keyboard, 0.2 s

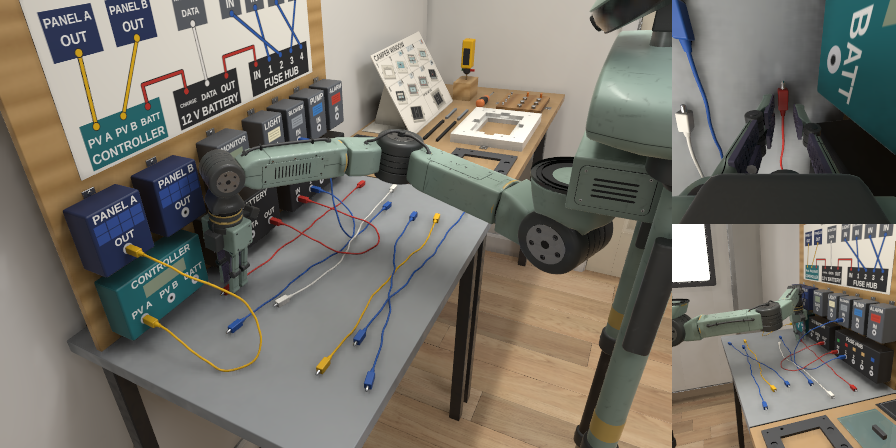R -254 620 857, -11 99 7, -83 -13 54, 24. Base. Camera 648, -3 51 86, 100 6 0

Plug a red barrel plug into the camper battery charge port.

> f6
